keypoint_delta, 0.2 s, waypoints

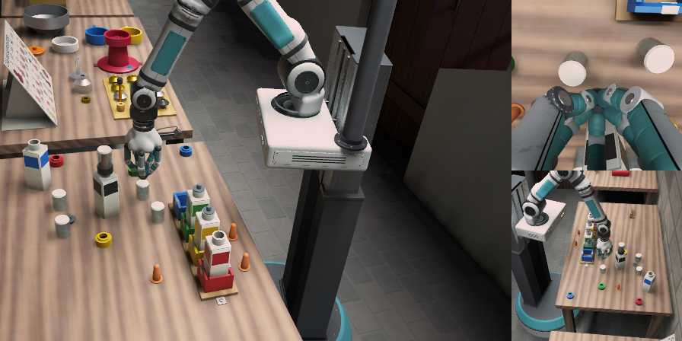R -226 964 1355, -1 100 1, -55 0 -84, 9, tips 0 -11 147, 12 -3 147, 8 11 147, -8 11 147, -11 -3 147. Base. Camera 1093, 6 56 82, 99 -11 0

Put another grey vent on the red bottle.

R524484447496500490506500505t500506497i493502496m495493496r504495497l509502496
